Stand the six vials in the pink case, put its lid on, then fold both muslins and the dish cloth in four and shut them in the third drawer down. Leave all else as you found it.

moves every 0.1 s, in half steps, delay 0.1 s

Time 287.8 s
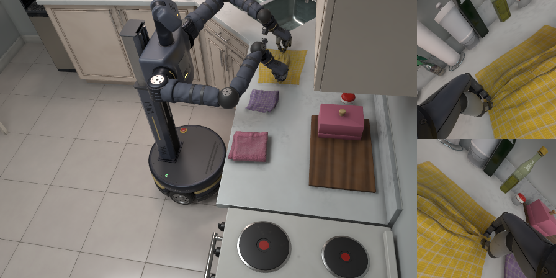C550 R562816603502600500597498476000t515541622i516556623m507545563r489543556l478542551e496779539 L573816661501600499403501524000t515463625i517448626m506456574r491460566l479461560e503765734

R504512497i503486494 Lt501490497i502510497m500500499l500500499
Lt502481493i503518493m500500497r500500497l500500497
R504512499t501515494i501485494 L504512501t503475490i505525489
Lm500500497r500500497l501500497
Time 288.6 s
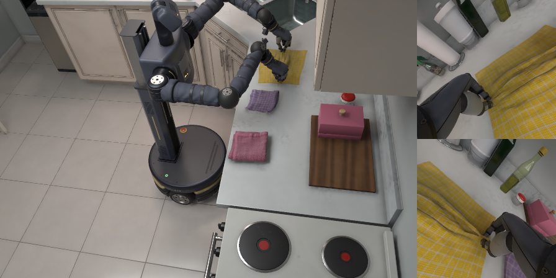C550 R561816603502600500597499476000t515541622i516556624m507545563r489543556l478542551e496779539 L574816661501600499403501524000t515462625i517449626m507456569r491460561l480461555e503765734

Rt502516494 Lm500500497l500500498
Ri503484493 Lm500500497
L502510502502500502500t502483493i503517493m500500499r500499500
L502506500503498504500t501500498i500498499m500500505r500500502l500500502
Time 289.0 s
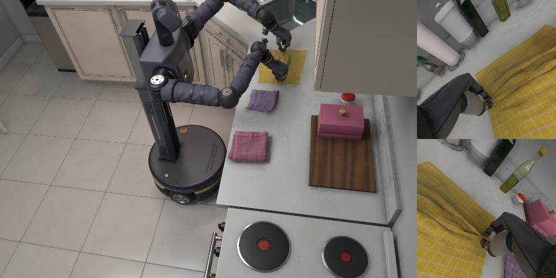C550 R562816603502600500597498476000t516541623i517556624m507545563r489543556l478542551e496779539 L574816661501600499403501524000t515462625i517449626m507456565r490461558l479461553e503765734

L504504499t501515499i499481500m500499507r500499505l500500505
L506502499t501518500i499478500m500500506r500500505
Ri503484493 L508498499t500516500i498477499m500500502r500500503l500500504
L508494499t500507500i499484498m500500502r500500502
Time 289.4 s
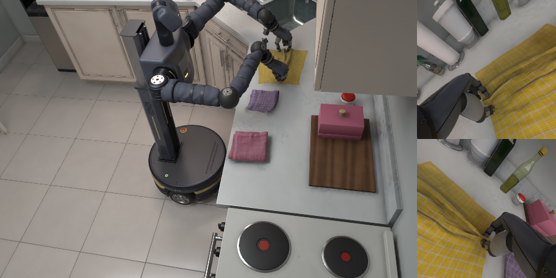C550 R562816603501600500597499476000t516541623i516556624m507545563r489543556l478542551e496779539 L574816661499600500403499523017t515476624i516431625m507456572r490460563l479461558e504765733

L508490499i500495500m500500502r500500502
L510486499i500503501
L510488499
L510492499
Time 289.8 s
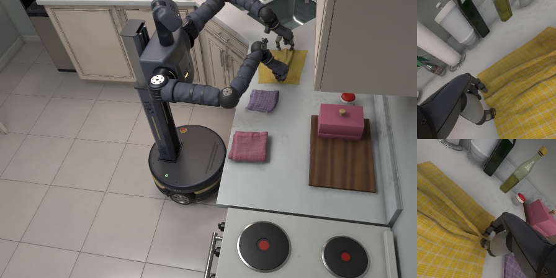C550 R562816603501600500597499476000t516541623i518556624m507545563r489543556l478542551e496779539 L576813661499600500403499523025t515480624i515424625m507456574r490460565l478461559e504764732

Li500502500
L504504499
L502508500
L502510500
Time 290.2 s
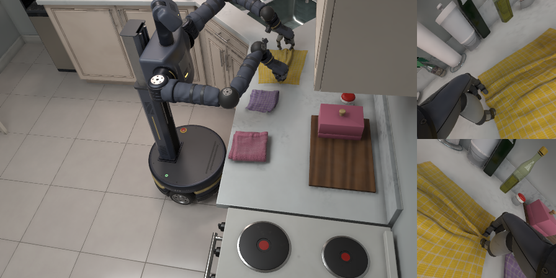C550 R562816603501600500597499476000t516541623i518556624m507545563r489543556l478542551e496779539 L576813661499600501403499523023t515480624i515427625m507456574r490460565l478461559e505764732

L502510500
L502510500
hold
hold
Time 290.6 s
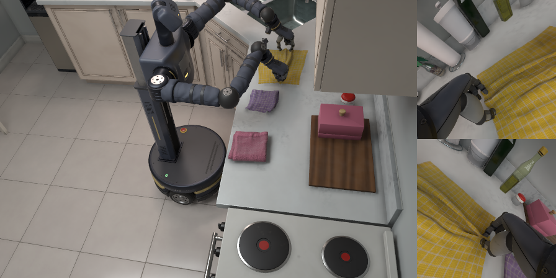C550 R562816603501600500597499476000t516541623i518556624m507545563r489543556l478542551e496779539 L576814661499600500403499523023t515480624i515427625m507456574r490460565l478461559e505764732

hold
hold
L502502502
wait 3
L502506500
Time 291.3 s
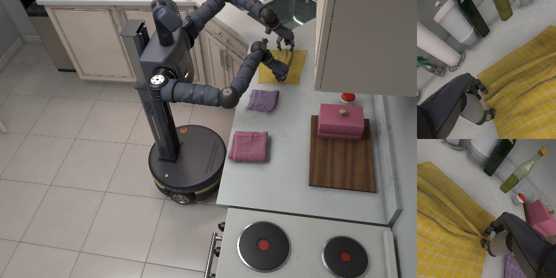C550 R562816603501600500597499476000t516541623i518556624m507545563r489543556l478542551e496779539 L576815661499600500403499523023t515480624i515427625m507456574r490460565l478461559e505764732

L502514500
L502518500
L502518500
L502520500t500497500i500502500
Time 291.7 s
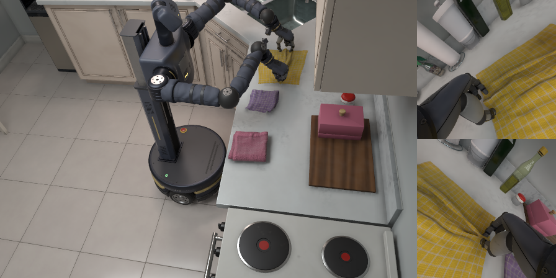C550 R562816603501600500597499476000t516541623i518556624m507545563r489543556l478542551e496779539 L577816661500600500403500523023t515480624i515428625m507456574r490460565l478461559e505765732

Lt501492499i501507499m500500498r500499499l501500499
L502516500t501486498i502512498m500500497r500500497l501500497
Lm500500497
Lt501492499i500505500m500500497r500500497
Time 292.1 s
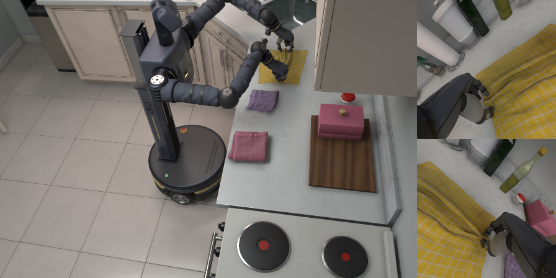C550 R562816603502600500597498476000t516541623i518556624m507545563r489543556l478542551e496779539 L576816661500600500403500523011t515473623i516436624m507456571r490460563l479461557e505765732

Lt500498500i499500501m500500497r500500497l500500498
Lt500500501i499498501m500500497l500500498
Lm500500497r500499498l500499498
Lt500501501
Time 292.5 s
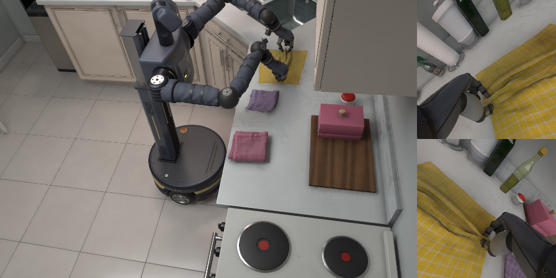C550 R562816603502600500597498476000t516541623i518556624m507545563r489543556l478542551e496779539 L576816661500600500403500524006t515469623i516439624m507456568r490460560l479460555e505765732

Lt501497500i500501500m500500501r499499500l500500501
L502512502501500504500t501490498i501508498m500500501l500500501
Lt502483495i502515495m500500499r500499499l500500499
L504510501t502484494i502515495m500500497r500499498
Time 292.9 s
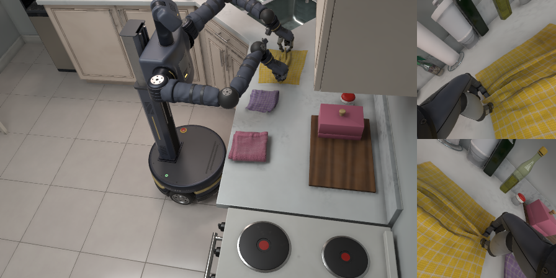C550 R562816603502600500597498476000t516541623i518556624m507545563r489543556l478542551e496779539 L576816661498600500403498524000t515464622i517444623m507456567r490459560l478460555e505765732

Lt501488496r500499497l501499498
Lm500499498l500499498
Lt501487496i502511496m500499498r500499498
L502510502t501487495i502512496l500499498
Lt501486495r500499499
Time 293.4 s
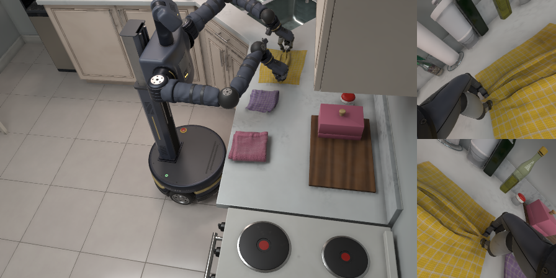C550 R562816603502600500597499476000t516541623i518556624m507545563r489543556l478542551e496779539 L576816661498600500403498524000t516461622i517446623m507455564r490458557l478459552e505765731

Li502513495
L502512502502500502500t501485495
Lt502484494i503514494
hold
L500512502
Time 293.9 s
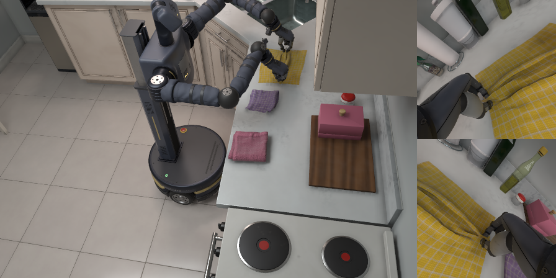C550 R562816603502600500597498476000t516541623i518556624m507545563r489543556l478542551e496779539 L577816661498600501403498524000t516461623i518447623m507455563r490457556l478458551e505765731

hold
hold
R504506499 L500506500500500500500
R504500499499500504500 L500500500498500498500
R502492500 L502494500
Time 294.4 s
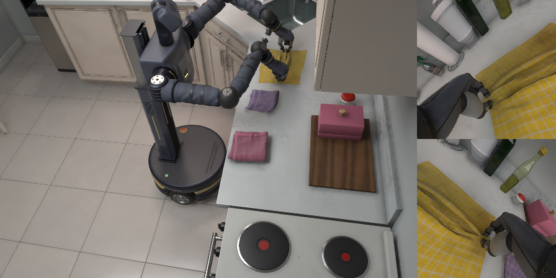C550 R562816603501600500597499476000t516541623i518556624m507545563r489543556l478542551e496779539 L576816661499600501403499524000t517461623i520447623m507455563r490457556l478458551e505765732

R500486500 L502488500
R500482500t501516493 L500482500t500484494
R500480500 L498478498
R500480500 L500478500
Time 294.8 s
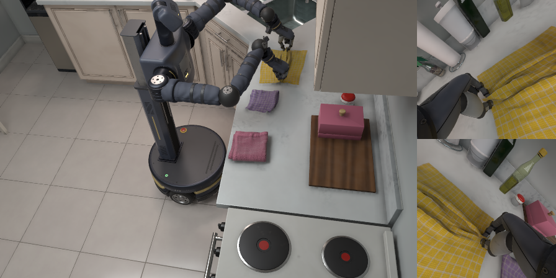C550 R562813603500600499597500476000t516541623i518556624m507545563r489543556l478542551e497777540 L577814661499600500403499524000t517461623i520447623m507455563r490457556l478458551e505765732

R500482500 L500482500
R500486500 L500486500t500484493
R500488500 L500490500
L500494500
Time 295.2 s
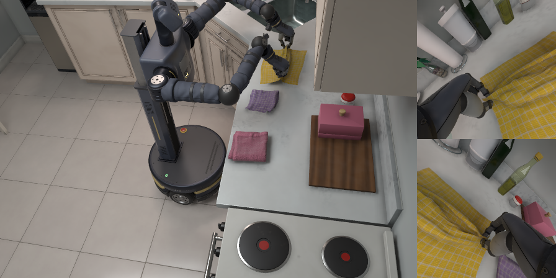C550 R562810603500600499597500476000t516541623i518556624m507545563r489543556l478542551e497775540 L577810661499600500403499524000t517460623i520447624m507455563r490457556l478458551e504764732

hold
hold
hold
hold
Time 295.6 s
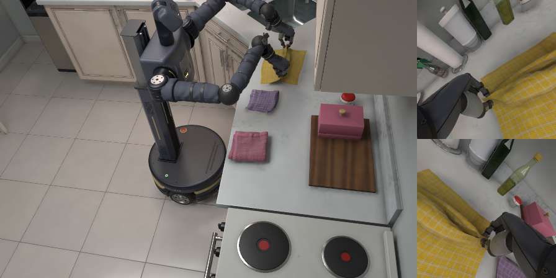C550 R562809603500600499597500476000t516541623i518556624m507545563r489543556l478542551e497774540 L577809661499600500403499524000t517460623i520447624m507455563r490457556l478458551e504764732

hold
L498500498
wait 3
R500492498 L498492500
R500484498 L498484500500500498500
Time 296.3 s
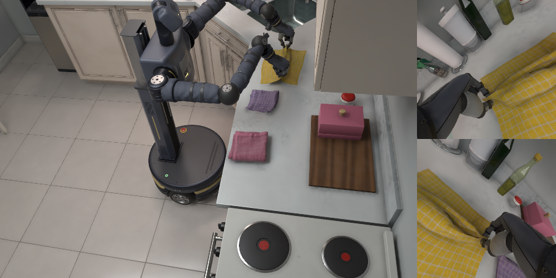C550 R562809603500600499597500476000t516541623i518556624m507545563r489543556l478542551e497774540 L577809661499600500403499524000t517460623i520447624m507455563r490457556l478458551e504764732

R502474498500500498500 L500474500
R502470500499498496500 L500468500499500496500
R502466500499498496500 L500466500499500496500
R502466498499498496500 L500466500499498496500
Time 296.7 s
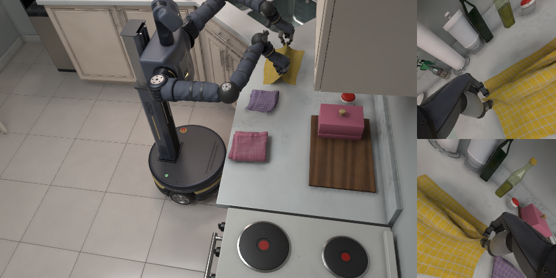C550 R562804603501600499597499477000t516541623i518556624m507545563r489543556l478542551e497772540 L577804661501600500403501524000t517460623i520447624m507455563r490457556l478458551e504762732

R502466498499500496500 L502466500499498496500
R504468497499500496500 L504466499499500496500e497482496
R508466499 L506466499
R510468497500498498500 L508466497500500498500
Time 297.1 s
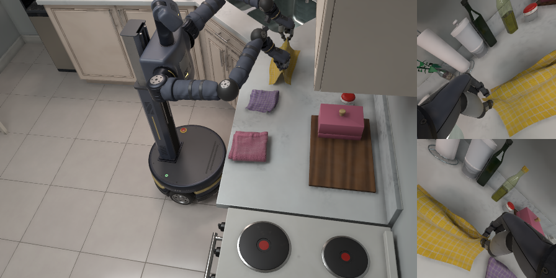C550 R563797602504600499597496477000t516541623i518556624m507545563r489543556l478542551e496768541 L577797661504600499403504523000t517460623i520447624m507455563r490457556l478458551e503760732

R514470496 L512470496
R516472496 L514470496
R518472495 L516470496
R518472495 L518472497
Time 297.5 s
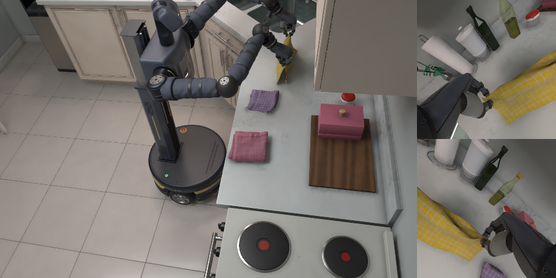C550 R566790602505600499597495478000t516541623i518556624m507545563r489543556l478542551e496764542 L580790660505600499403505523000t517460623i520447624m507455563r490457556l478458551e504757730

R516474496 L516476496
R514480496 L512480496
R510484497 L510484497
R506490499 L508488499
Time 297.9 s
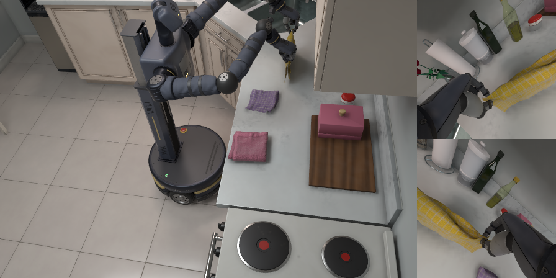C550 R570785601505600499597495478000t516541623i518556624m507545563r489543556l478542551e496761545 L583785660505600499403505523000t517460623i520447624m507455563r490457556l478458551e506755727

R504494499
hold
hold
hold
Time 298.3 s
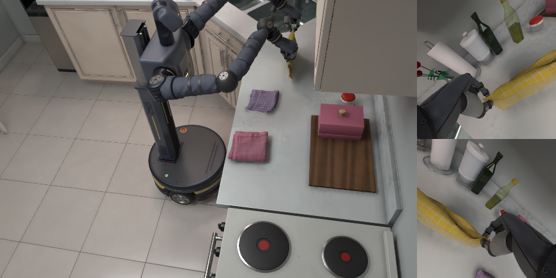C550 R571783601505600499597495478000t516541623i518556624m507545563r489543556l478542551e496760546 L584783660505600499403505523000t517460623i520447624m507455563r490457556l478458551e507755726

hold
hold
hold
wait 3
R496514501499500494500 L498514498497498494500
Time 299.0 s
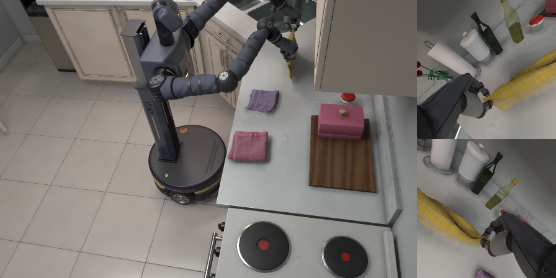C550 R571783601505600499597495478000t516541623i518556624m507545563r489543556l478542551e496760546 L584784660505600499403505523000t517460623i520447624m507455563r490457556l478458551e507755726

R494530503498500488500 L496528499496498488500
R492534503498500488500e499528478 L492534501496498486500
R492532503498500488500e499526482 L490530501496500488500
R488528504498500486500e497522480 L488528502498500488500
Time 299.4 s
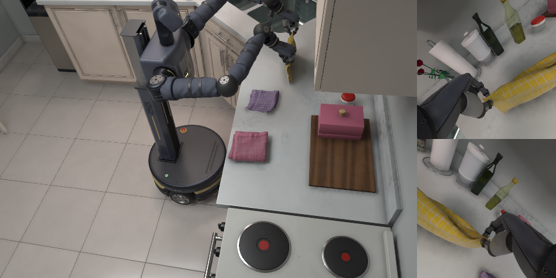C550 R570789601512599498597488478000t516541623i518556624m507545563r489543556l478542551e496764542 L583789660513599497403513521000t517460623i520447624m507455563r490457556l478458551e505758729

R484526502496500486500 L484526504498500486500i499515494
R480524503496500488500 L481526505496500486500
R479524505496500488500 L479524505496500488500
R479524505499500490500 L479524505499500490500t502482493i503515493
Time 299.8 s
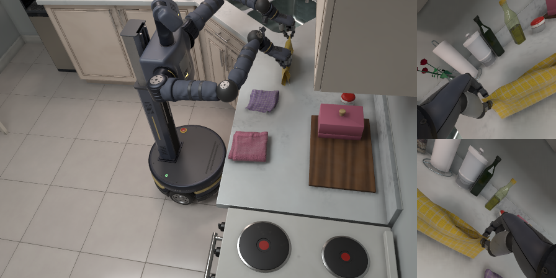C550 R567795602522597495595477478000t516541623i518556624m507545563r489543556l478542551e495768539 L580795660522597495405523521000t515461623i517447624m507455563r490457556l478458551e501762734

R477526505499500492500 L477524505499500492500
R474526504499500492500 L474524504497500492500i503516493
R475524506497500492500 L475524506497500492500
R475524506497500494500 L475524506499500494500
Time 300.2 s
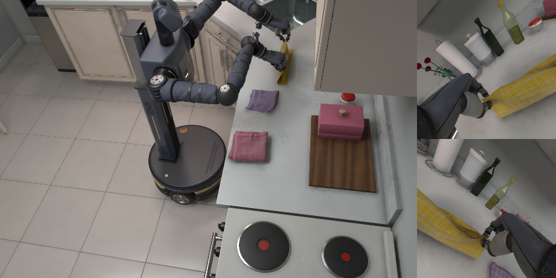C550 R562800603529596494593471479000t516541623i518556624m507545563r489543556l478542551e495771536 L575800661528596493407529521000t515461623i517447624m507455563r490457556l478458551e497766739

R475522506499500494500 L475524506499500494500
R475522506499500494500 L473524506499500494500
R473522506 L473524506499500494500
R473522506499500496500 L473522506499500496500
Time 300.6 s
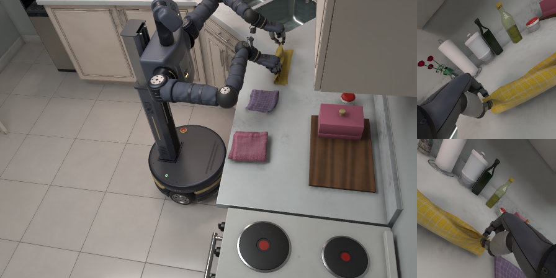C550 R556805604533594493592466479000t516541623i518556624m507545563r489543556l478542551e495773535 L570805663533594492408534520000t515461623i517447624m507455563r490457556l478458551e493770743

R475522506499500496500 L475520506500500498500
R484514502e501496504 L484512502500500498500
hold
hold
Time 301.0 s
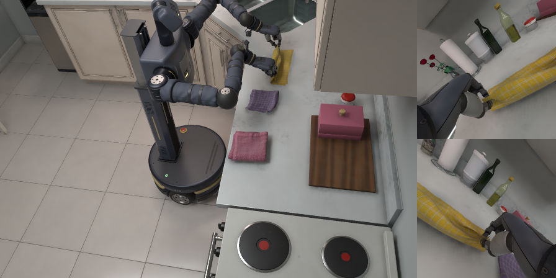C550 R552809605535593493591464479000t516541623i518556624m507545563r489543556l478542551e495774534 L565809663535593492409536520000t515461623i517447624m507455563r490457556l478458551e490773745

R500500500500500500500
R498500500 L498500500
R490506501500500498500 L490506503
R481512505 L482512505500500498500
R477514505497500496500 L477516505
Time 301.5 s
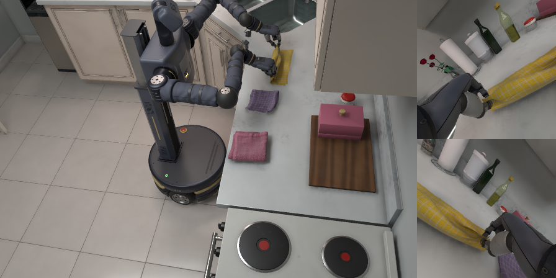C550 R551809605535593493591464479000t516541623i518556624m507545563r489543556l478542551e495774534 L565809664535593492409536520000t515461623i517447624m507455563r490457556l478458551e489773746

R477514505e500488502 L477514505500502498500
R477514505e501486504 L477514505e481504511
R477510505e501486506 L475512508e481500509
R475508506e501484506 L475508506
